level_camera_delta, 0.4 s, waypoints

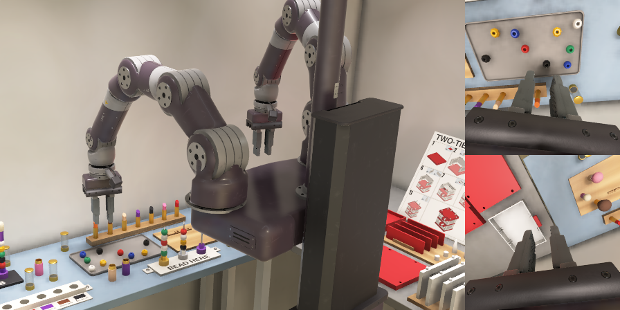R 122 661 1965, 0 100 -1, -93 0 -38, 26. L -308 789 1719, 1 100 -1, -92 1 -39, 26. Base. Camera 902, 2 33 94, 100 -5 0

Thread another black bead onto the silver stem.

R500500500500500500500 L490570501500495502500 B500500500
